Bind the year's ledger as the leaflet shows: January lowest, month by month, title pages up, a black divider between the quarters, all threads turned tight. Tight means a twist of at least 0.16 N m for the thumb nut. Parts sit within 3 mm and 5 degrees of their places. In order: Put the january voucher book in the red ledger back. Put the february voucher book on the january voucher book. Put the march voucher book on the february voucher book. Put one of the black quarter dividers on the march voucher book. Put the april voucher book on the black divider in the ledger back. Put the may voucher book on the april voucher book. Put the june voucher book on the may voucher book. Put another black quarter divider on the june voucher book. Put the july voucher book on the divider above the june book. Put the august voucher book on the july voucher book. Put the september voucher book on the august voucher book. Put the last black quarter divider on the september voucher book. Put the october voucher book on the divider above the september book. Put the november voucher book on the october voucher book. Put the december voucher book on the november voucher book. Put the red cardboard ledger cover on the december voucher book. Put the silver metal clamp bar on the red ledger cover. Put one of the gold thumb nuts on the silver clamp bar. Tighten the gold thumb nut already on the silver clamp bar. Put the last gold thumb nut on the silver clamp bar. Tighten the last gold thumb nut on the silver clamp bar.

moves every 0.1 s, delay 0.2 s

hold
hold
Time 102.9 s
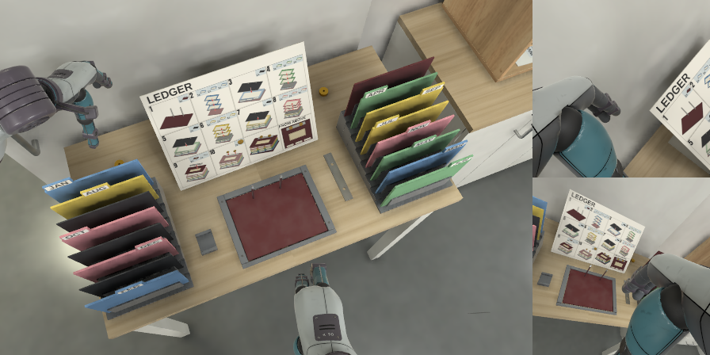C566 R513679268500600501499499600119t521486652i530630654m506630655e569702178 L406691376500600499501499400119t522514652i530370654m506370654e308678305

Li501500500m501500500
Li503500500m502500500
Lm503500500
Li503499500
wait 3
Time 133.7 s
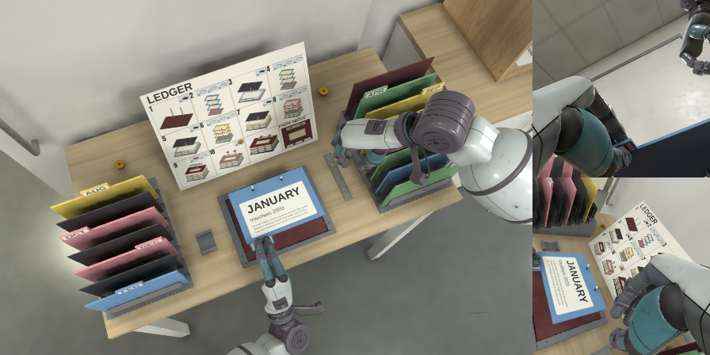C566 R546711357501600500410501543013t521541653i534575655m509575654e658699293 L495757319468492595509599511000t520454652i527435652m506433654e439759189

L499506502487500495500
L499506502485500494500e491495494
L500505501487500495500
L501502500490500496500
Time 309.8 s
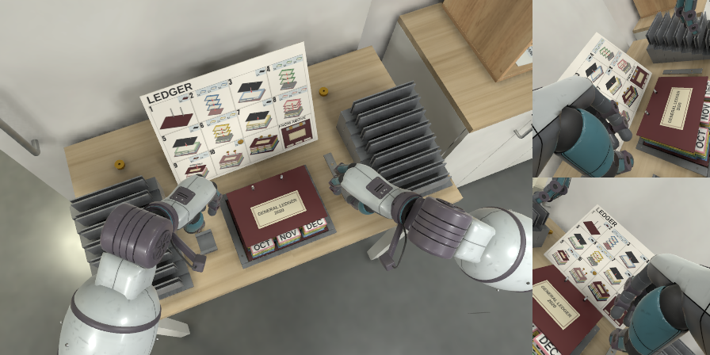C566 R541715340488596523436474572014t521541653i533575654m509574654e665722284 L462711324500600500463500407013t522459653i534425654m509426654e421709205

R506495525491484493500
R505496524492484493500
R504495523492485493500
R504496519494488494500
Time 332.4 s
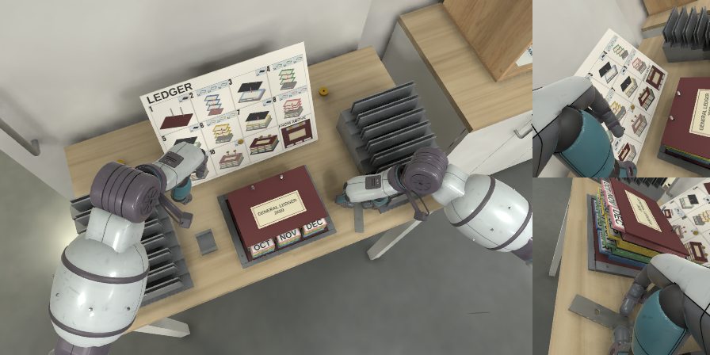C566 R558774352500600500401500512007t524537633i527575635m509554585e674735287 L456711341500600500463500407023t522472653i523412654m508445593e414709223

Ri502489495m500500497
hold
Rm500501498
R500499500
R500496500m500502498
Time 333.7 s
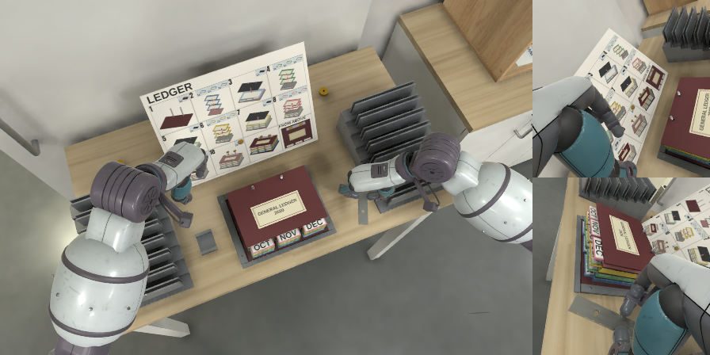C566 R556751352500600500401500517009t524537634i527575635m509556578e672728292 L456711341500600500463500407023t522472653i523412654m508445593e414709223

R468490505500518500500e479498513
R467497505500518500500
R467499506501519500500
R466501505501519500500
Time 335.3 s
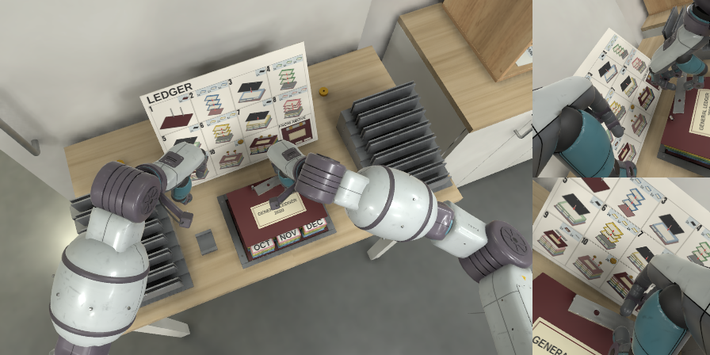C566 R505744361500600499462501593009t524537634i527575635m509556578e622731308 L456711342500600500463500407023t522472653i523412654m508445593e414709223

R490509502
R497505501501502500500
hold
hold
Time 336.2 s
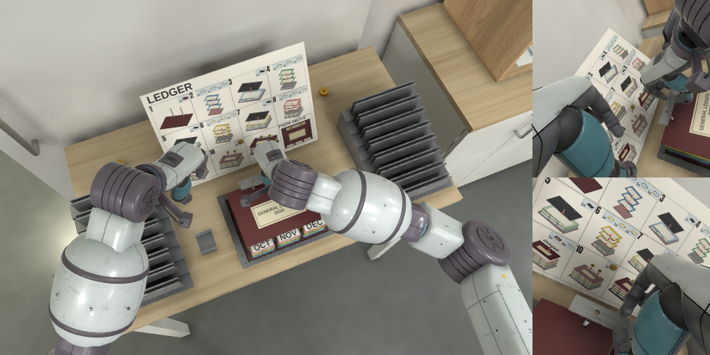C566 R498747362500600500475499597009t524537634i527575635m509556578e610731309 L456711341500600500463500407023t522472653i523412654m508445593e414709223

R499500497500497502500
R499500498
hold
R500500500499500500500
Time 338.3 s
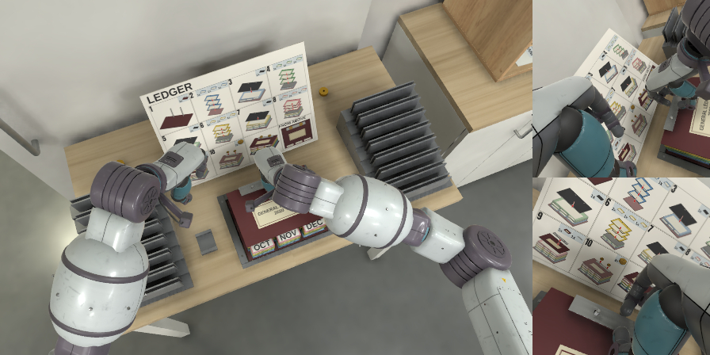C566 R497753361497600499472500596009t524537634i527575635m509556578e612736306 L456711342500600500463500407023t522472653i523412654m508445593e414709223

R500503500
R500503500
R500504500
R500500500
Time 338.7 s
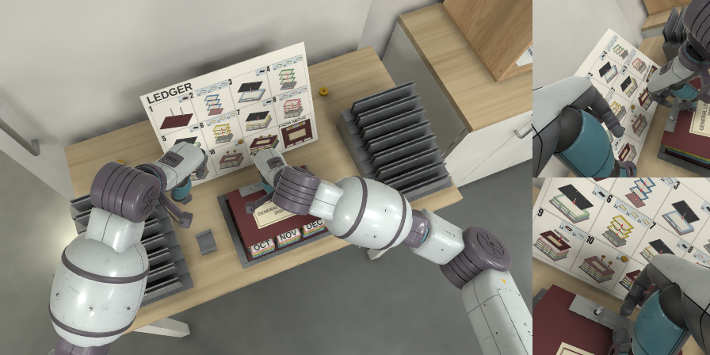C566 R497754361497600499472500596009t524537634i527575636m509556578e612736306 L456711341500600500463500407023t522472653i523412654m508445593e414709223

hold
hold
hold
hold
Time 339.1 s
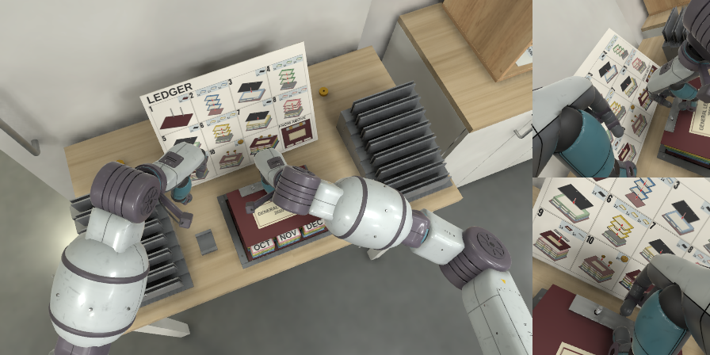C566 R497754361497600499472500596009t524537634i527575636m509556578e612736306 L456711342500600500463500407023t522472653i523412654m508445593e414709223

hold
Rt501510496i502491496 L491503506500496500500
Rt500504498i500496498 L480507512500492500500
Rt500499500i499500500 L467512520500487500500
Ri500501500 L459516525500483500500
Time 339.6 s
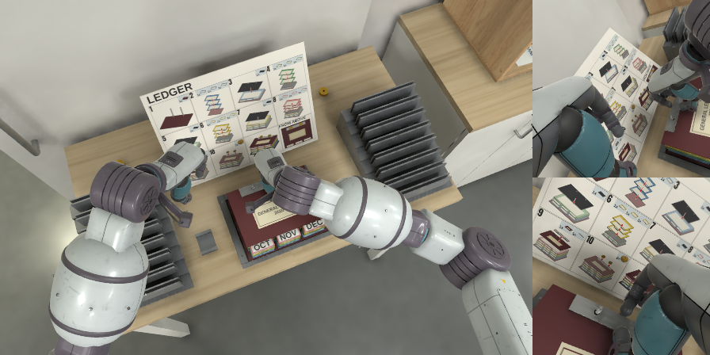C566 R497754361497600499472500596008t524537634i527575636m509556578e612736306 L453712343500600500466500406023t522472653i523412654m508445593e414709223

R500498500t500499500 L454518529500481500500
R500495500t500498500i500502500 L453518529501480501500
R500487501t500497500i499506500m500499505 L452518529501480501500
R501479500t500494500i499508499m500499507 L452518529501480501500e507495511
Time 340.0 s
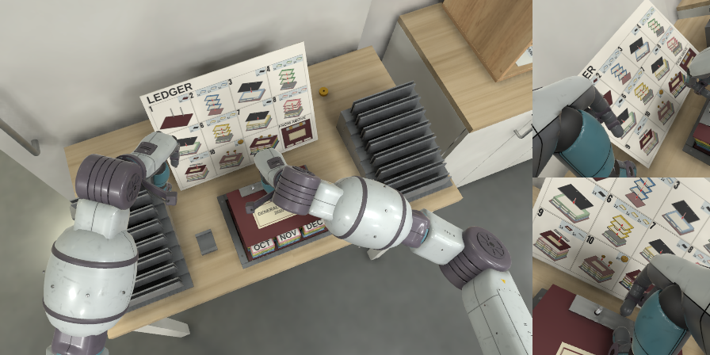C566 R497754361497600499472500596010t524536633i527576636m509556578e612736306 L436719353501600499489499401023t522472653i523412654m508445593e416709226

R507470499500499500500t500492500i499510500m500500507 L452518530501480501500e509493514
R515467498500498500500m500500508 L452518529501480502500
R530470497500496499500t500498500i499504500m500500507 L453519529501480502500
R543475495500494499500m500499506 L454518529502481502500
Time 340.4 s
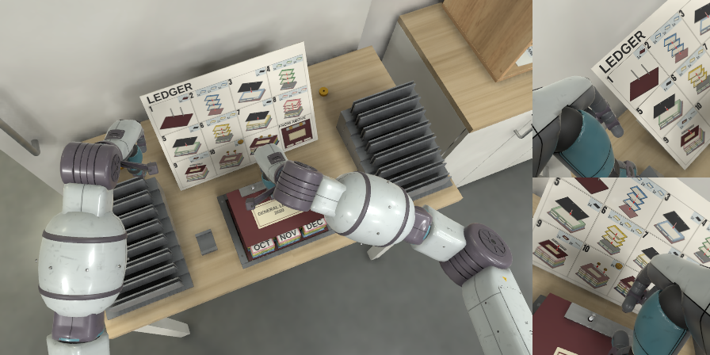C566 R499744360497600499471500596021t524529633i526585635m509555585e614731308 L416726365502600499518498402023t522472653i523412654m508445593e420707233

R551479494499494499500e547492498 L458522527501482502500
R552480494499494500500e549491496 L464526523501484502500
R551480494499494499500e548490495 L472531518501488502500
R551480494499494499500e547491493 L480536512501492502500
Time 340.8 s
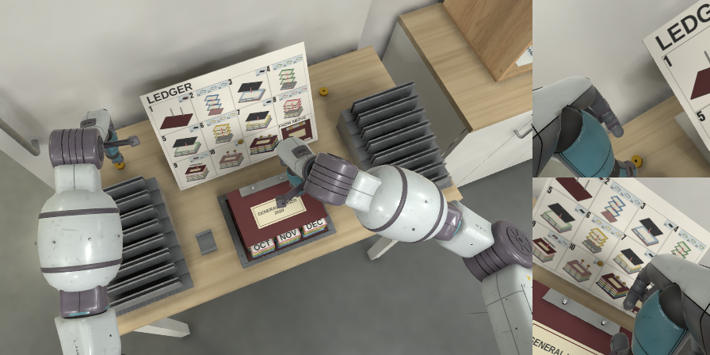C566 R514735358497600500465499594022t524528633i525588635m509554592e626729308 L400734374502600499540498408023t522472653i523412654m508445593e427704241

R550479493499493499500e546490491 L488537507501495502500
R551479494499493499500e546487489 L494537504
R551479494499494499500 L498537501
R551479494499494499500 L501535501
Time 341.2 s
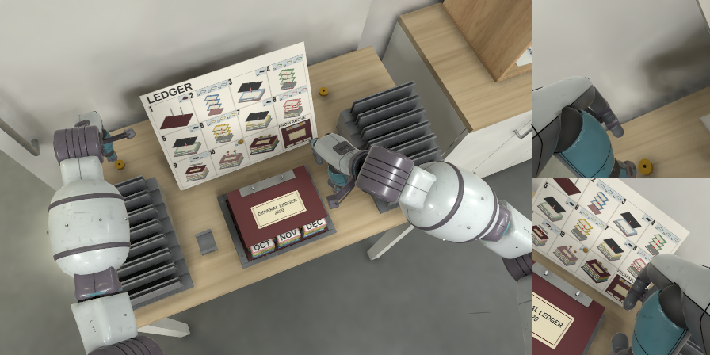C566 R534727356498600500456499590022t524528633i525588635m509554592e646725306 L391747380501600499552499414023t522472653i523412654m508445593e434704248

R551480493499494499500 L500531500
R551480494499494500500 L500526500
R551480494499494500500 L500514500
R548480494500494499500 L500505500
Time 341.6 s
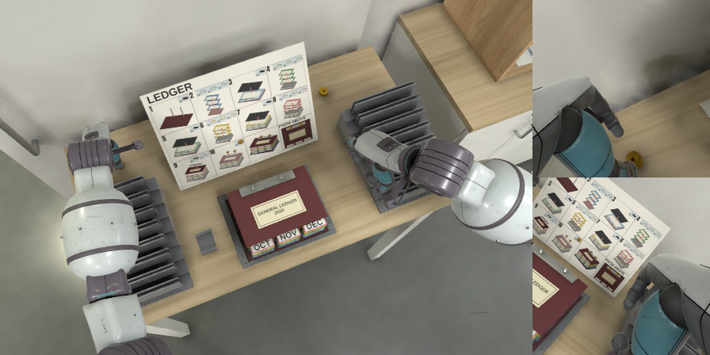C566 R555718353499600500448500586022t524528633i525588635m509554592e664720300 L391762380500600499552499415023t522472653i523412654m508445593e436711248

R539485495500495499500
R527490497499497500500
R513495499499498500500
hold
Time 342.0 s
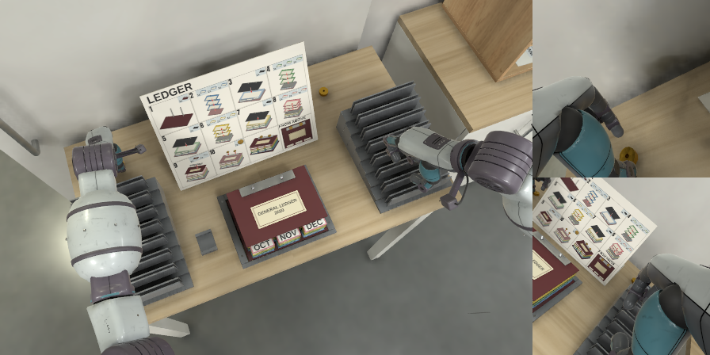C566 R576710351500600501441499581022t524528633i525588635m509554592e682714290 L391765380500600500552500415023t522472653i523412654m508445593e437712248

hold
hold
hold
hold
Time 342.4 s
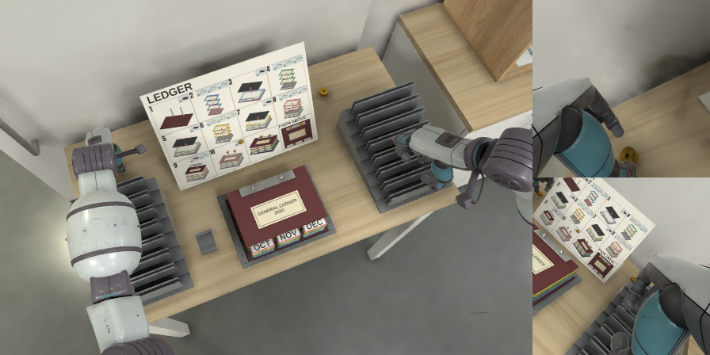C566 R578709351500600500440500580022t524528633i525588635m509554592e683714290 L390766380500600500552500415023t522472653i523412654m508445593e436712248

hold
L500500499
hold
hold
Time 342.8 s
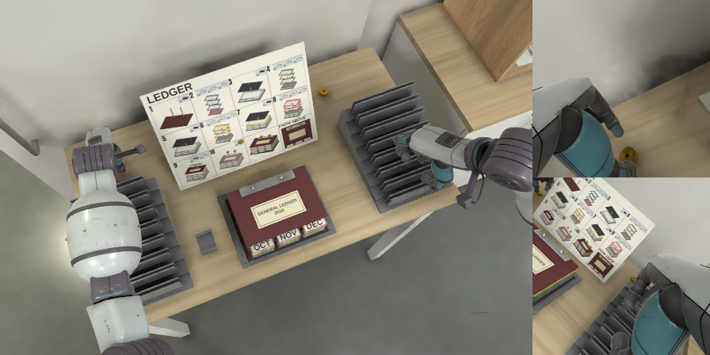C566 R578709350500600500440500580022t524528633i525588635m509554592e683714290 L391766380500600500552500415023t522472653i523412654m508445593e436712248

hold
hold
L500501498
L499502496
L498503495500500499500
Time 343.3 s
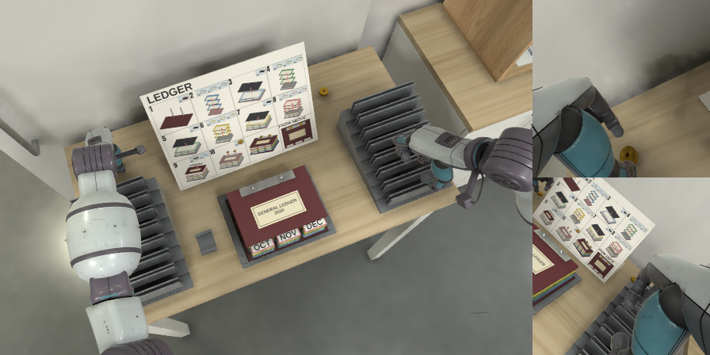C566 R578709350500600500440500580022t524528633i525588635m509554592e683714290 L391766380500600500552500415023t522472653i523412654m508445593e436712247

L499504498
L501506500
L501507501
L500506500
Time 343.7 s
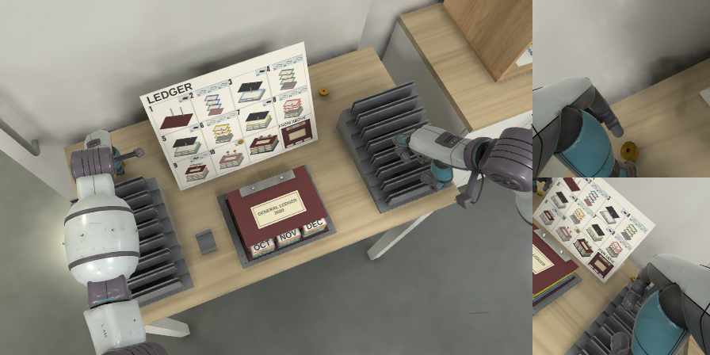C566 R578709350500600500440500580022t524528633i525588635m509554592e683714290 L390767378501600500552500415023t522472653i523412654m508445593e435714246

L500505500
L500504500
L500503500
L500502500
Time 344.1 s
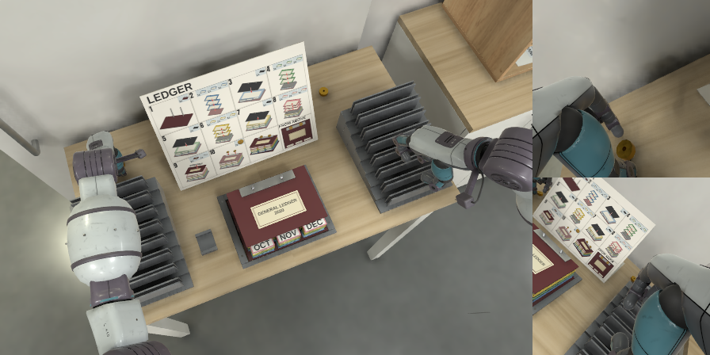C566 R578709350500600500440500580022t524528633i525588635m509554592e683714290 L390769379501600500552500415023t522472653i523412654m508445593e436715246

L500502500
L500503500
L500503500
L500503500
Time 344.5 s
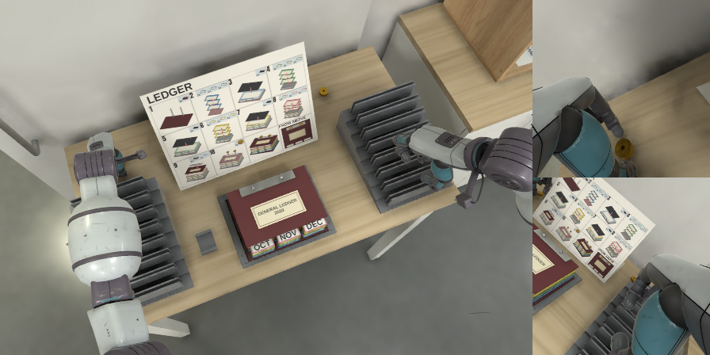C566 R578709350500600500440500580022t524528633i525588635m509554592e683714290 L390770379501600500552500415023t522472653i523412654m508445593e436715246

L500500500t500498500i500501500
Lt500493499i500505499m500500497
Lt501488498i501510498m500501496
Lt500488498i501511498
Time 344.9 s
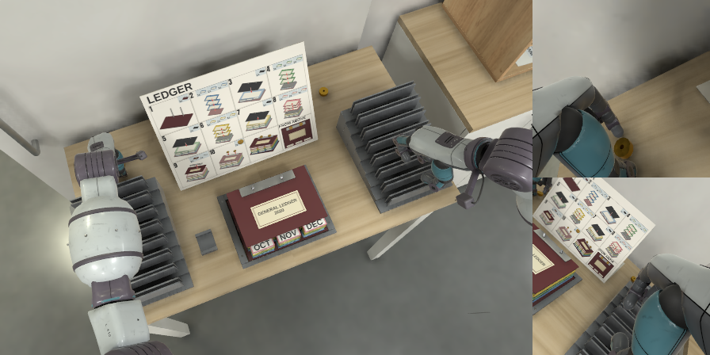C566 R578709350500600500440500580022t524528633i525588635m509554592e683714290 L390771379501600500552500415020t522470653i523413654m508445593e436715246

Li501508499m500500496
Lt500493499i501507499m500500496
Lt501497500i500503500m500500496
L500501500t501496499m500500496
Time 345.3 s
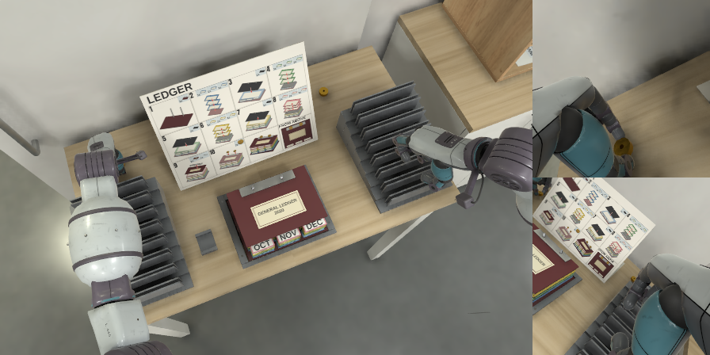C566 R578709350500600500440500580022t524528633i525588635m509554592e683714290 L390771379501600500552500415010t521463652i523420653m508446587e436715246

Lt501495499i500504499m500500496
L500502500t502493499i501506499m500500496
Lm500500496
L500502500
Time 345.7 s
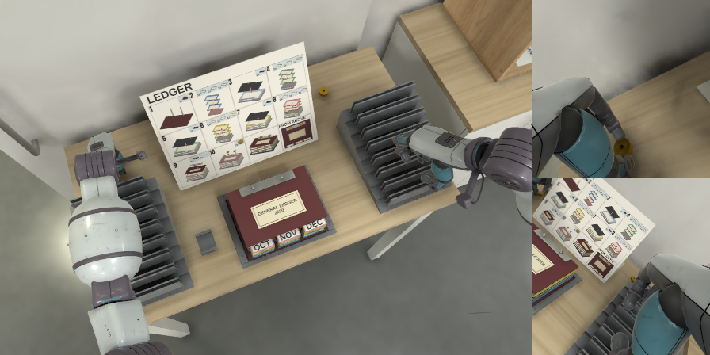C566 R578709350500600500440500580022t524528633i525588635m509554592e683714290 L390771379500600500552500415010t521463652i523420654m508446582e436715246

Li501507499m500499498
Lt501493499m500498499
Lt501492498
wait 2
L500498500
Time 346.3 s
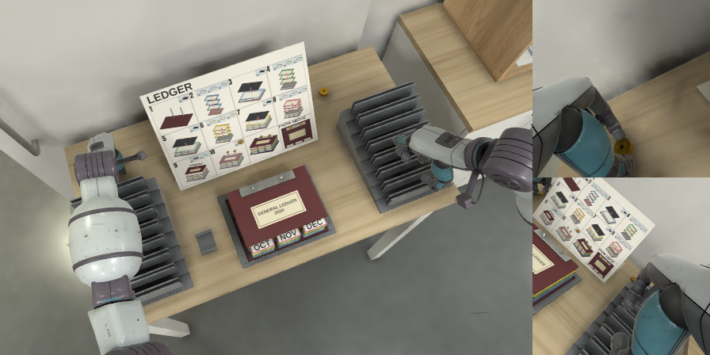C566 R578709350500600500440500580022t524528633i525588635m509554592e683714290 L390771379500600500552500415010t521463653i523420654m508444579e436715246

L500493500500500500500
L499484500
L500474500i501509498
L500460500
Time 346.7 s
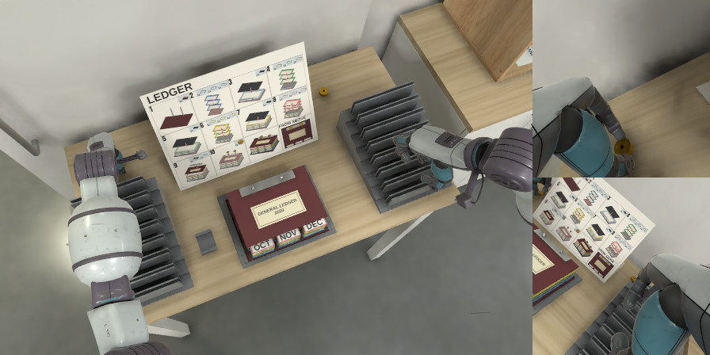C566 R578709351500600500440500580022t524528633i525588635m509554592e683714290 L390769379500600500552500415010t521462653i523419655m508444579e435715246

L502449500
L507444498
L516448495
L530460492e487494489
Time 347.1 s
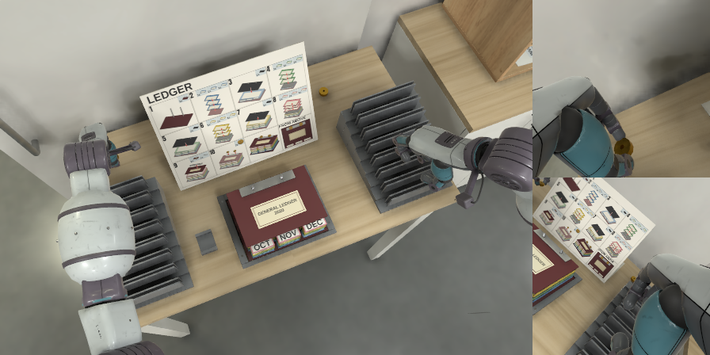C566 R578709351500600500440500580022t524528633i525588635m509554592e683714290 L390755379500600500552500415010t521463653i523420654m508444579e433710245

L543475489e487503486
L552490487e490512485
L556497486e494515489
L557501486t503492498i501508498e496514490
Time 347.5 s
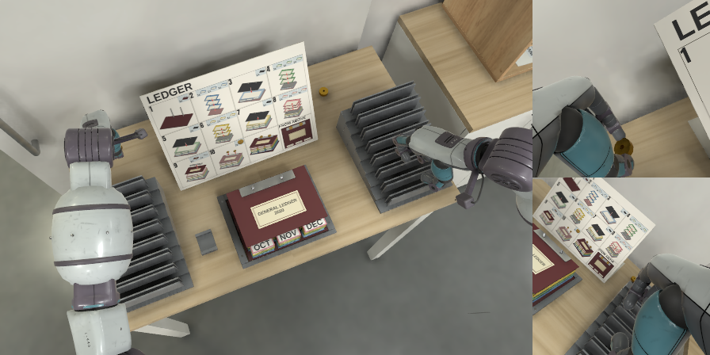C566 R578709350500600500440500580022t524528633i525588635m509554592e683714290 L404737375500600501552501415010t521463653i523420654m508444579e427709240

L557501486
L556501486
L557501486
L557501487
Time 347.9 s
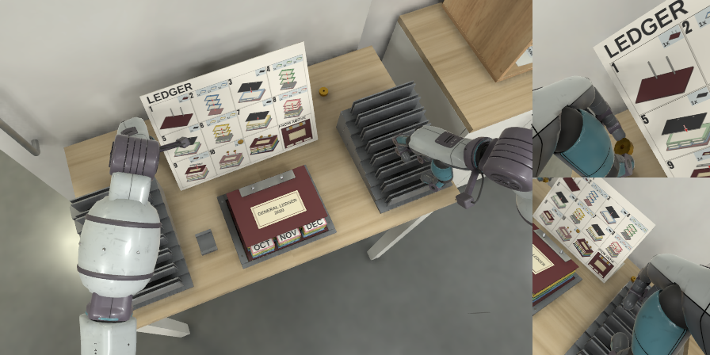C566 R578709351500600500440500580022t524528633i525588635m509554592e683714290 L425736370500600501552501415010t522463653i523420654m508444579e426713237

L557501487e507508504
L557502486e508507506
L557501486e510507508
L557501486e513507510
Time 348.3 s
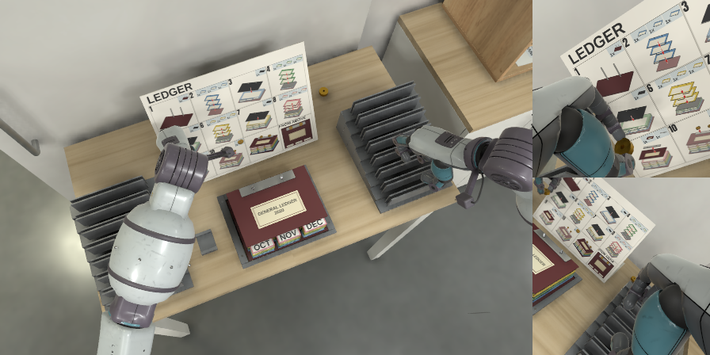C566 R578709351500600500440500580022t524528633i525588635m509554592e683714290 L450737364500600501552501415010t523463653i523420654m508444579e428719237

L557501487e515507511
L556503487e517508512
L550509488499500500500e516510511
L534515492
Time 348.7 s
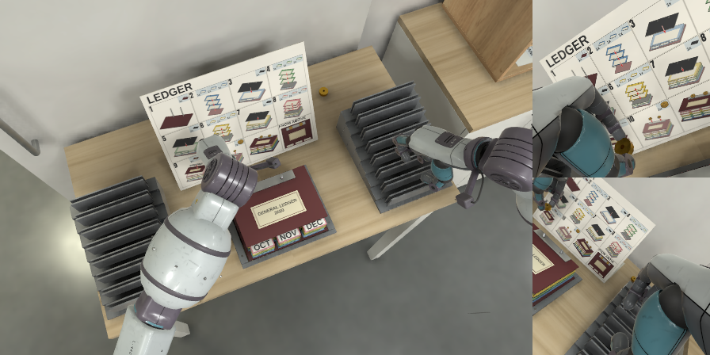C566 R578709350500600500440500580022t524528633i525588635m509554592e683713290 L474737359500600501552501415010t523463653i523420654m508444579e434722242

L517519496
L505513499
L501506500
hold
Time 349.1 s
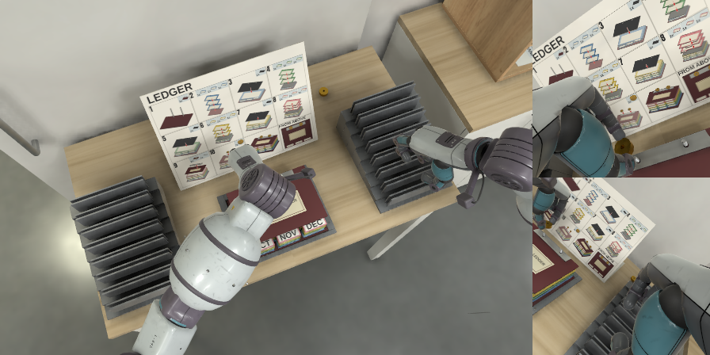C566 R578709351500600500440500580022t524528633i525588635m509554592e683714290 L486743356500600500552500415010t523463653i523420654m508444579e437726243

Lt500492498
hold
hold
hold
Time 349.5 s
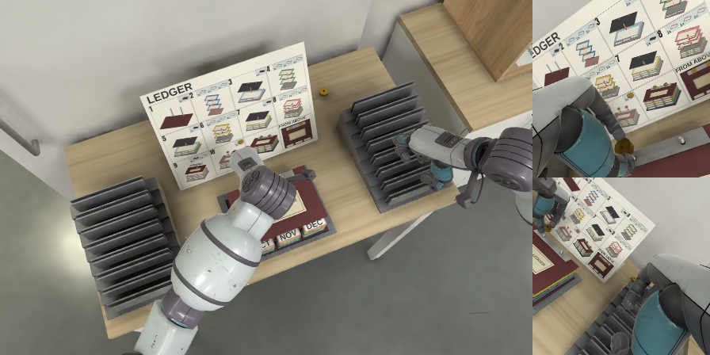C566 R578709350500600500440500580022t524528633i525588635m509554592e683714290 L486743356500600500552500415010t522463653i523420654m508444579e437726243

L500501500
hold
hold
hold
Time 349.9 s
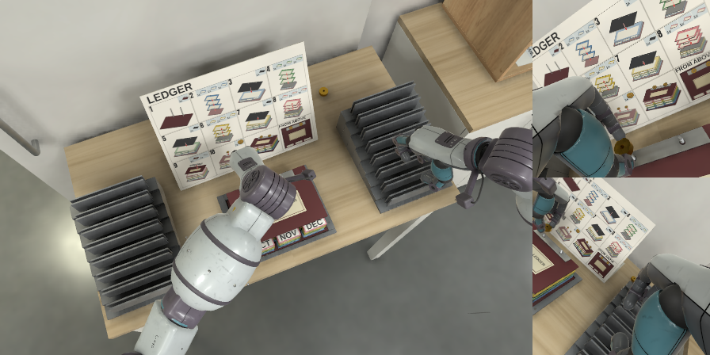C566 R578709350500600500440500580022t524528633i525588635m509554592e683714290 L486744356500600500552500415010t522463653i523420654m508444579e437726243

hold
L500501498
L500502496
L501504496
L501504498
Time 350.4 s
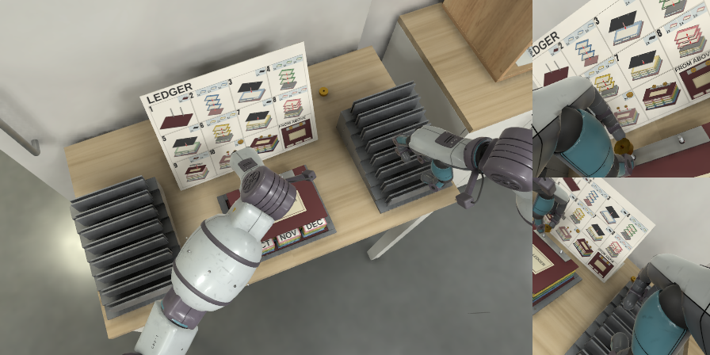C566 R578709351500600500440500580022t524528633i525588635m509554592e683714290 L486744355500600500552500415010t522463653i523420654m508444579e437727242

L501505500
L500505500
L500505500
L500504500
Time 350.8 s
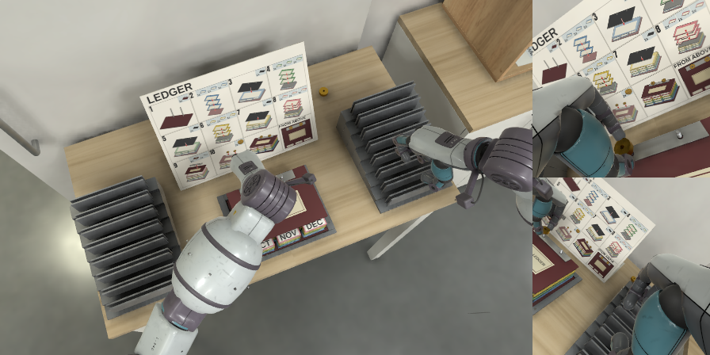C566 R578709350500600500440500580022t524528633i525588635m509554592e683714290 L486746355500600500552500415010t522463653i523420654m508444579e437728242

L500505500
L500504500t502492499
L500504500
L500503500
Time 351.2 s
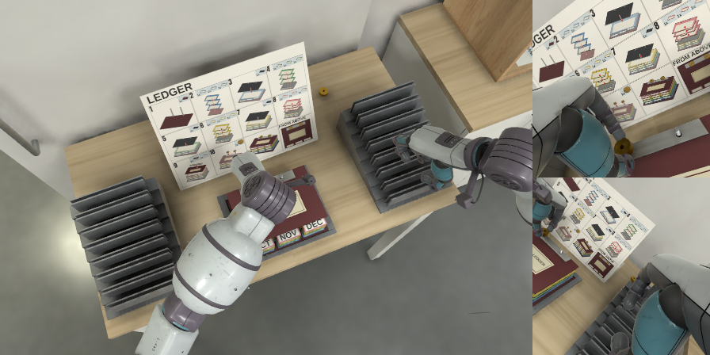C566 R578709350500600500440500580022t524528633i525588635m509554592e683714290 L486748355500600500552500415010t522463653i523420654m508444579e437729241

L500503500
L500504500
L500500500
hold
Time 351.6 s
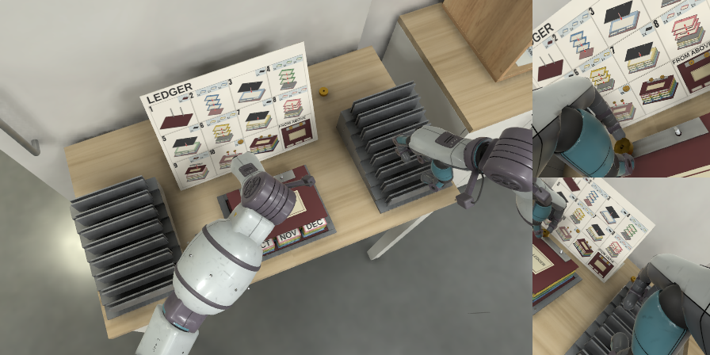C566 R578709350500600500440500580022t524528633i525588635m509554592e683714290 L486749355500600500552500415010t522462653i523420654m508444579e437729241

hold
hold
hold
hold
Lt502493498
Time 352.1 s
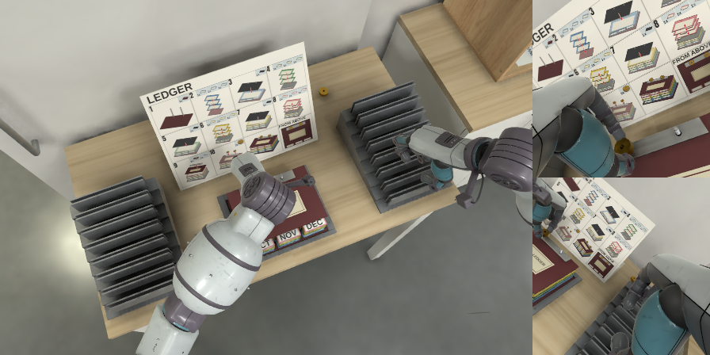C566 R578709350500600500440500580022t524528633i525588635m509554592e683714290 L486748355500600500552500415010t522463653i523420654m508444579e437729241

L500502500t501497499i500504499
L500504499t500501500i500499500
L500504499
L498503498t500501500i500499500
L487501490502500501500t500501500
L480500482504500502500t500502500i500499500
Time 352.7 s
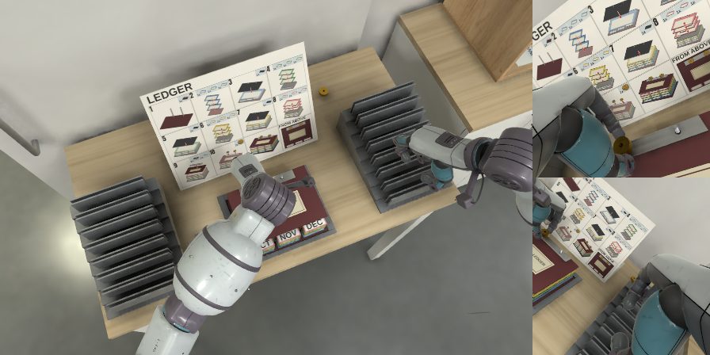C566 R578709350500600500440500580022t524528633i525588635m509554592e683714290 L486750354500600500552500415012t522464653i523418655m508444579e437730241

L500500486504500502500t500503500i500498500
L530500497t500504500m500501506e512502511
L546501510m500502509e526499525
L542500519499500500500m500502509e528497527
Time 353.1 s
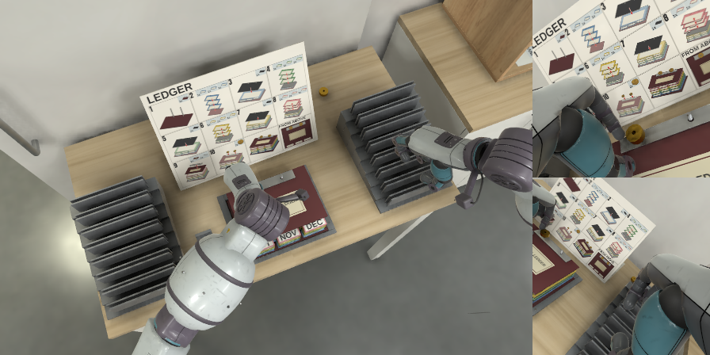C566 R577708350500600500440500580022t524528633i525588635m509554592e683714290 L485750350497600505552505415018t522467653i522411655m508444580e434732237

L524501521i502516499m500500505
L496499517i501509499m500500503
L469498509i500502500m500500503
L454500500501499499500i500499500m500500503
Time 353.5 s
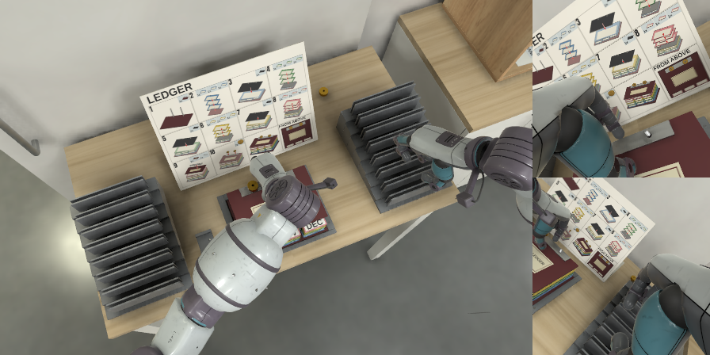C566 R579709351500600500440500580022t524528633i525588635m509554592e683714290 L495750358497600503552505415016t522468653i523417655m508446589e442731245

L453501490e473498476
L463500483500499500500t498497500m500499502e473499475
L483499481t497493499m500500501e482501482
L507501482t499498500m500500501e495505493
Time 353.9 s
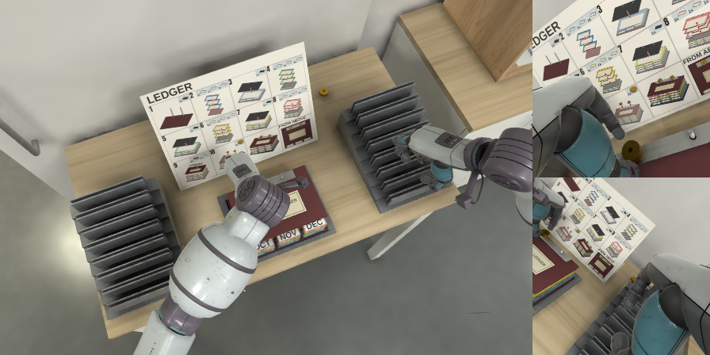C566 R578709350500600500440500580022t524528633i525588635m509554592e683714290 L480750355498600504554505416020t523472654i523416655m509446592e436730239

L531499491e510504508
L545500500e522503520
L547500512500499500500e529500527
L540501519
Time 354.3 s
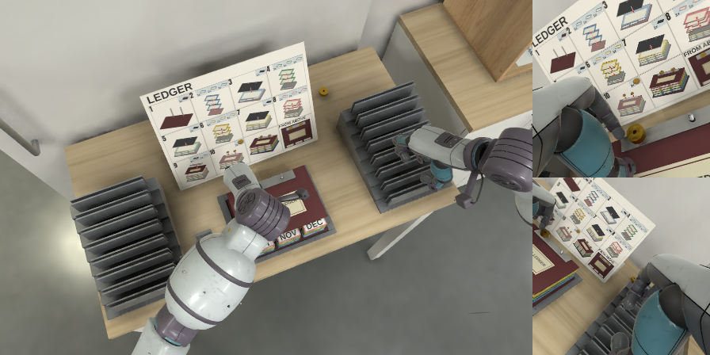C566 R577709350500600500440500580022t524528633i525588635m509554592e683714290 L484749350498600504554505416017t521468653i523415655m509446593e432731235

L521501520i502516499
L495499517
L470499508500499500500i500501500
L455500499e478496483
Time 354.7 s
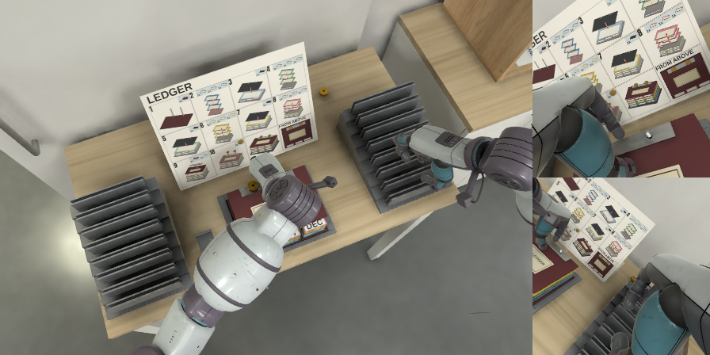C566 R578709351500600500440500580022t524528633i525588635m509554592e683714290 L495750358497600504554505416016t521468654i523417655m509446593e443731245

L453501488e472498476
L463499482t499498499i500499500e473500474
L484501480t498493499
L508500483t500498500
